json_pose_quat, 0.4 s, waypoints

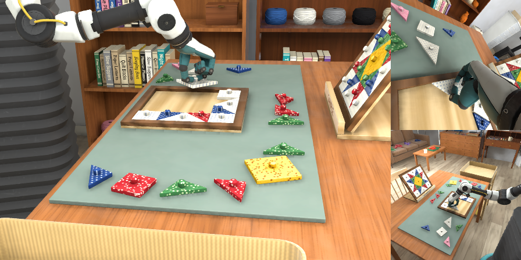R 538 -332 50, 0 0 -100, 88 47 0, 4, tips 18 32 106, 19 57 108, 6 44 68, -10 42 60, -21 40 54. Base. Camera 332 -1500 414, 15 91 -39, 98 -18 -3
{"arm": {"position": [0.538, -0.332, 0.050], "rotation": [0.001, 0.513, 0.858, 0.001], "gripper": 0.004, "thumb": [0.018, 0.032, 0.106], "index": [0.019, 0.057, 0.108], "middle": [0.006, 0.044, 0.068], "ring": [-0.010, 0.042, 0.060], "little": [-0.021, 0.040, 0.054]}, "base": [0.000, 0.000, 0.000]}

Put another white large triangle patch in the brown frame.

{"arm": {"position": [0.536, -0.330, 0.033], "gripper": 0.002, "index": [0.019, 0.055, 0.107]}}
